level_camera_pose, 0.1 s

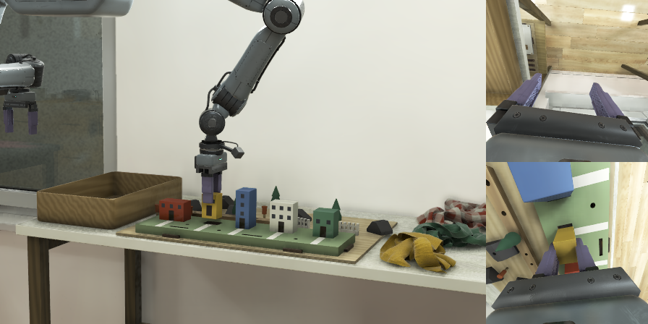R -81 412 2119, 0 100 0, -42 0 -91, 34. L -716 277 2535, 0 100 -1, -87 0 50, 94. Base. Camera 517, 0 15 99, 100 -1 0
R480603780500600500458500409034 L321569884500600499413500550094 B500500500

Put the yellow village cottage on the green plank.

R480605779500600500460500408025
